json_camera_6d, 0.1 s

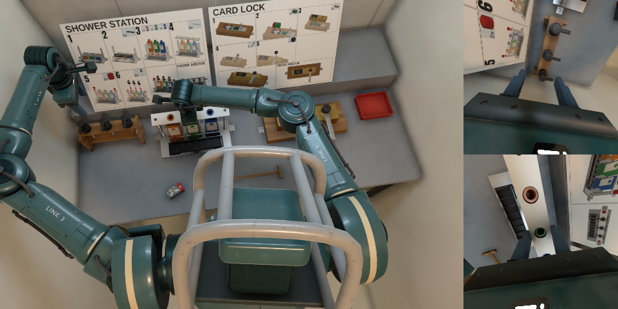R -136 -133 1047, -4 14 99, -15 -98 13, 39. L -448 -156 947, 1 33 94, 15 93 -33, 58. Base. Camera 1089, 0 -35 -94
{"right": {"position": [-0.136, -0.133, 1.047], "rotation": [-0.988, 0.141, -0.055, -0.148, -0.980, 0.133], "gripper": 0.039}, "left": {"position": [-0.448, -0.156, 0.947], "rotation": [0.989, -0.143, 0.043, 0.150, 0.931, -0.332], "gripper": 0.058}, "base": [0.000, 0.000, 0.000]}

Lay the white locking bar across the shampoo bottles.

{"right": {"position": [-0.137, -0.134, 1.048], "rotation": [-0.988, 0.144, -0.049, -0.151, -0.967, 0.204], "gripper": 0.028}, "left": {"position": [-0.448, -0.156, 0.947], "rotation": [0.989, -0.143, 0.043, 0.150, 0.931, -0.332], "gripper": 0.058}, "base": [0.000, 0.000, 0.000]}
